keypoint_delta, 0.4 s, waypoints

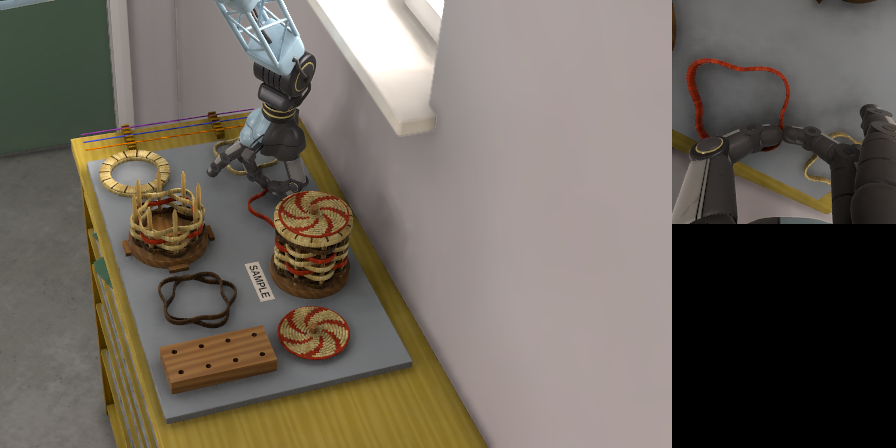R -42 1278 1588, -8 100 5, -84 -9 53, 0, tips 0 -14 158, 30 105 171, 0 7 159, -30 108 170. Base. Camera 1315, 4 65 76, 100 -7 0

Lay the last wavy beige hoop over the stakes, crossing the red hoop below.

R464413486502500495500500493t500513492i500491504m500480487r500491505 B500500500
